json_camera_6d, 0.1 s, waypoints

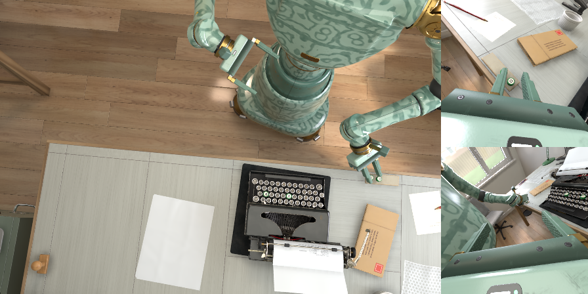R 127 -216 1158, 84 51 17, -53 84 12, 110. L 521 99 1339, 46 77 45, -82 56 -11, 31. Base. Camera 1384, 0 -18 -98
{"right": {"position": [0.127, -0.216, 1.158], "rotation": [0.082, 0.193, -0.978, -0.534, 0.837, 0.120], "gripper": 0.110}, "left": {"position": [0.521, 0.099, 1.339], "rotation": [0.330, 0.320, -0.888, -0.823, 0.558, -0.105], "gripper": 0.031}, "base": [0.000, 0.000, 0.000]}

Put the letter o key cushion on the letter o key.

{"right": {"position": [0.126, -0.216, 1.158], "rotation": [0.082, 0.192, -0.978, -0.534, 0.837, 0.119], "gripper": 0.110}, "left": {"position": [0.522, 0.100, 1.342], "rotation": [0.330, 0.320, -0.888, -0.821, 0.562, -0.103], "gripper": 0.031}, "base": [0.000, 0.000, 0.000]}
